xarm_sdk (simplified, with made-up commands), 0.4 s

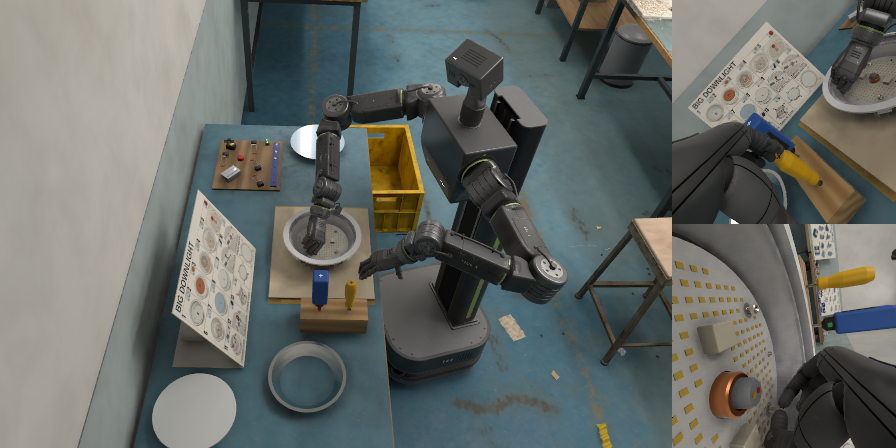R 554 69 46, 59 9 -81, 1 99 11, 0, tips 15 29 90, 16 46 92, 6 37 59, -8 34 53, -18 34 48. L 418 333 224, 0 0 -100, -91 42 0, 81, tips 13 10 103, 18 -89 104, 3 -90 105, -11 -90 102, -24 -88 86. Base. Camera 847 1167 1410, -22 -64 -74, -96 28 5
right.set_servo_cartesian([554.5, 69.5, 45.9, 172.2, 35.6, 175.1])
right.set_gripper_position(0)
right.move_thumb(14.9, 28.9, 90.3)
right.move_index(15.7, 45.9, 91.7)
right.move_middle(5.7, 36.6, 59.1)
right.move_ring(-8.1, 34.3, 52.8)
right.move_little(-18.1, 33.6, 47.7)
left.set_servo_cartesian([418.3, 332.6, 223.9, 179.9, -0.1, -115.1])
left.set_gripper_position(850)
left.move_thumb(12.6, 10.4, 103.3)
left.move_index(17.7, -89.1, 104.2)
left.move_middle(3.3, -89.6, 105.2)
left.move_ring(-10.5, -90.1, 102.1)
left.move_little(-23.7, -87.9, 85.7)
base.move(0.0, 0.0, 0.0)

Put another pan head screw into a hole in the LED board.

right.set_servo_cartesian([552.7, 68.9, 42.7, 172.2, 35.6, 175.1])
right.move_thumb(14.5, 30.5, 90.1)
right.move_index(16.4, 43.4, 90.2)
right.move_middle(5.6, 36.6, 59.9)
right.move_ring(-8.1, 34.4, 53.2)
right.move_little(-17.9, 33.7, 47.6)
left.set_servo_cartesian([418.3, 332.5, 224.0, 179.9, -0.1, -115.1])
base.move(-0.1, 0.0, 0.0)
